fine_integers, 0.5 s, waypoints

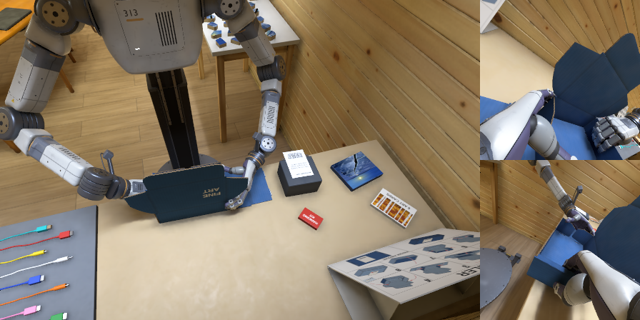R 402 -117 836, -15 8 -98, 10 99 7, 3, tips 16 43 121, 19 60 125, 3 61 125, -12 63 121, -28 63 110. L 444 99 863, 1 -98 -17, -100 -2 5, 96, tips 26 24 116, 21 -118 116, 4 -116 119, -13 -118 115, -28 -110 98. Base. Camera 919 12 1646, -58 18 -80, 28 96 2
40208,-11719,83557,-1433,-29787,-1116,317,1572,4274,12134,1933,6048,12472,336,6136,12497,-1212,6318,12079,-2786,6319,10955,44367,9866,86280,13682,-12913,10916,9600,2598,2411,11569,2150,-11850,11619,396,-11626,11920,-1270,-11777,11479,-2782,-10989,9845,0,0,0

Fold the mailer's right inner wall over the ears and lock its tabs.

40418,-11884,83478,-1516,-29814,-1079,0,1910,6880,10723,1964,4075,11592,408,4964,11978,-1209,6025,11980,-2758,5929,10848,44813,9939,90343,14127,-11723,9181,9600,1554,2933,11335,2156,-12221,11333,385,-12378,11403,-1280,-12373,11062,-2783,-11588,9345,1,-57,-3
